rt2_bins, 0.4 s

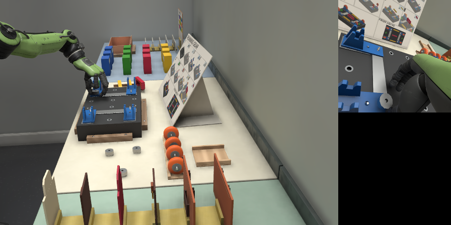R 379 -549 82, -1 -3 -100, -19 -98 3, 38, tips 11 19 124, 24 72 125, 6 72 125, -10 41 66. Base. Camera -847 -1188 566, 88 25 -39, 26 -96 -3

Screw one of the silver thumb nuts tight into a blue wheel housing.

0 134 136 127 132 127 128 156 130 129 128 128 128 128 128 128 128 128 128 128 128 128 128
